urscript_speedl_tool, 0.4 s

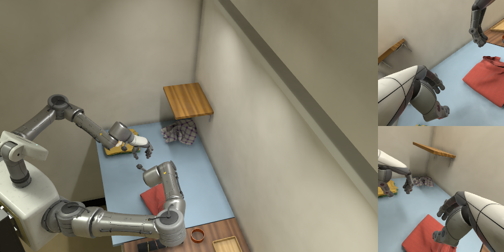R -46 1427 1132, -22 95 22, 67 -2 74, 35, tips 14 25 134, 25 76 135, 7 76 135, -12 78 131. L -142 1454 1305, 1 100 0, -94 1 -34, 40, tips 14 -23 134, 25 -79 136, 6 -79 136, -11 -79 131. Base. Camera 2435, 5 68 73, 100 -7 0

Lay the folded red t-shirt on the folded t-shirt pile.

speedl(in_tool([0.000, 0.000, 0.000, 0.00, 0.00, 0.00]), a=5) # right
rq_move(168) # right
set_thumb([0.000, 0.000, 0.000]) # right
set_index([0.000, 0.000, 0.000]) # right
set_middle([0.000, 0.000, 0.000]) # right
set_ring([0.000, 0.000, 0.000]) # right
speedl(in_tool([-0.013, 0.073, 0.031, 0.00, -0.01, -0.55]), a=5) # left
rq_move(158) # left
set_thumb([0.000, 0.000, 0.000]) # left
set_index([0.000, 0.000, 0.000]) # left
set_middle([0.000, 0.000, 0.000]) # left
set_ring([0.000, 0.000, 0.000]) # left
set_base([0.000, 0.000, 0.000])
